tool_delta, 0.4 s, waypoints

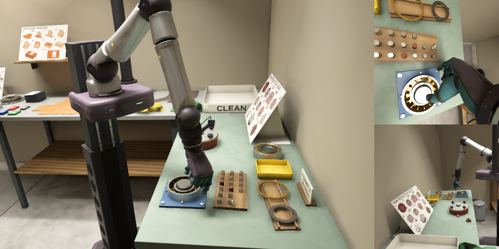R 0 531 812, -32 89 32, 62 45 -65, 52, tips 16 1 124, 15 93 127, 6 43 75, -9 40 66, -22 39 59. Base. Camera 1461, -2 37 93, 100 6 0

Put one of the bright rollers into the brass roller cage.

R517515497485504517475t500519500i500484499m500500500r500500500l500500500 B500500500
